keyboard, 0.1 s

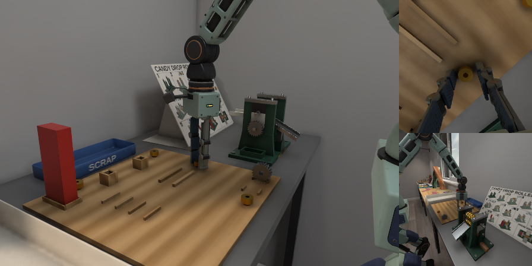R 7 278 715, 0 100 0, -45 0 89, 39. Base. Camera 312, 1 28 96, 100 -3 0

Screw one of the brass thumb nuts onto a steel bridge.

> x26
